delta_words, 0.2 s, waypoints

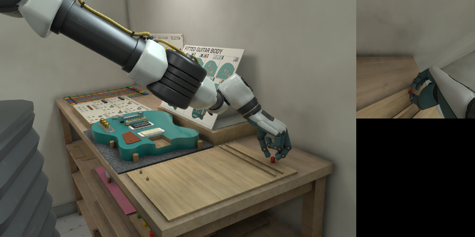R 248 396 862, 0 100 0, 93 0 -37, 13, tips 15 35 124, 23 61 125, 6 64 125, -10 40 65, -22 39 59. Base. Camera 1272, -2 30 95, 100 7 0

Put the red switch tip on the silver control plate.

R down 11 tipaway 0 close 9t500509497i499495499m500496499r500500498l501500498 B500500500
